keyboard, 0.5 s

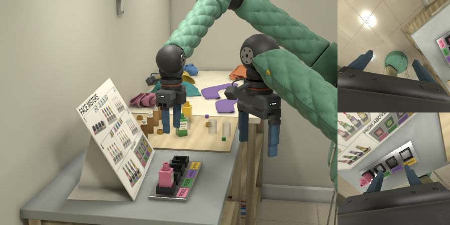R 2 489 1660, 0 100 0, 48 0 88, 58. L 199 407 1234, 0 100 0, -41 0 91, 110. Camera 642, 0 26 97, 100 1 0

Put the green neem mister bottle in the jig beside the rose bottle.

R> d12 f2 w119 e13 L> w1
